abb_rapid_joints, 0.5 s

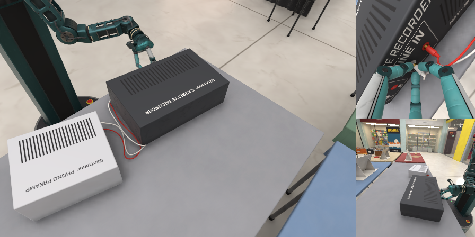R joints -51 14 84 -82 -70 -108, 520 224 862, 66 -29 -70, -70 12 -71, 13, tips 0 -15 152, 13 7 152, -13 8 152. Torso joints 655. Base. Camera 1076 -381 1563, -33 52 -79, 80 60 6
MoveAbsJ [-51.4,14.5,84.3,-81.9,-70.0,-108.4], vmax, fine, tool0;
g_MoveTo 13.3;
Set_thumb [0.0,-14.9,152.1];
Set_index [12.9,7.5,152.0];
Set_middle [-13.0,7.5,152.1];
Set_torso [654.7];
Set_base [0.0,0.0,0.0];

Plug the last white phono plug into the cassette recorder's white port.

MoveAbsJ [-52.5,14.0,84.9,-82.1,-71.1,-108.5], vmax, fine, tool0;
g_MoveTo 17.3;
Set_thumb [0.0,-16.3,152.3];
Set_index [14.5,8.7,152.6];
Set_middle [-14.1,8.7,152.6];
